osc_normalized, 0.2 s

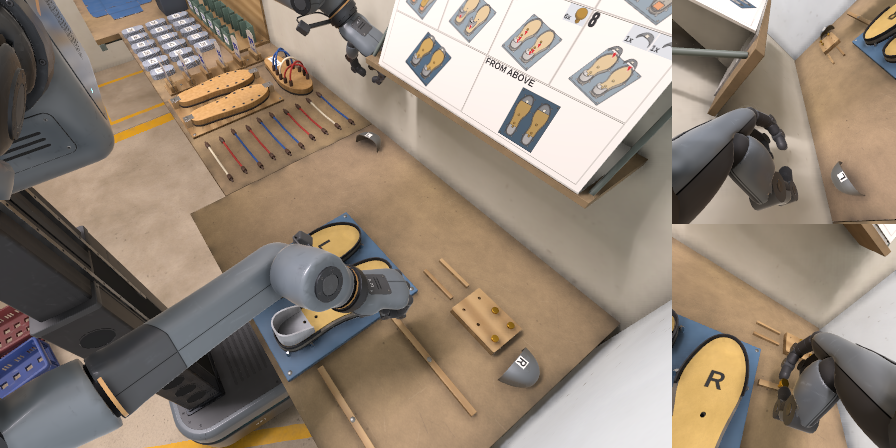R 368 -376 948, 1 -1 -100, 97 -25 1, 2, tips 17 32 108, 25 56 109, 6 45 67, -13 41 60. L 653 78 1057, 21 5 -98, -37 93 -3, 12, tips 17 -26 107, 26 -66 109, 6 -44 75, -13 -40 66. Base. Camera 199 -577 1529, 27 54 -79, 86 -51 -6

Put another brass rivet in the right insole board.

[-0.219, 0.150, -0.090, 0.012, 0.001, 0.084, 0.99, 0.000, 0.000, 0.000, 0.000, 0.000, 0.000, 0.000, 0.000, 0.000, 0.000, 0.000, 0.000, 0.000, 0.000, 0.000, 0.000, 0.000, 0.000, 0.74, 0.000, 0.000, 0.000, 0.000, 0.000, 0.000, 0.000, 0.000, 0.000, 0.000, 0.000, 0.000, 0.000, 0.000, 0.000]
